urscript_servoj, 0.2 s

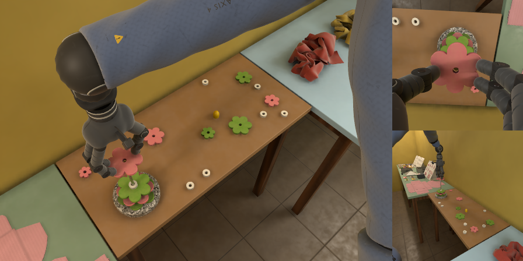R joints -14 132 10 113 -65 33 82, 611 -555 231, -1 0 -100, 69 73 -1, 53, tips 0 -38 176, 15 37 178, -15 37 178. Torso joints 545. Base. Camera 378 -192 893, 8 -57 -82, -99 -13 0
servoj([-0.2450, 2.2995, 0.1670, 1.9654, -1.1380, 0.5818, 1.4361])
rq_move(167)
set_thumb([0.000, -0.038, 0.176])
set_index([0.015, 0.037, 0.178])
set_middle([-0.015, 0.037, 0.178])
set_torso([0.545])
set_base([0.000, 0.000, 0.0000])

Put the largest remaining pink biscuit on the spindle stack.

servoj([-0.2532, 2.2917, 0.1657, 1.9711, -1.1307, 0.5674, 1.4419])
rq_move(192)
set_thumb([0.000, -0.029, 0.174])
set_index([0.015, 0.030, 0.177])
set_middle([-0.015, 0.030, 0.177])
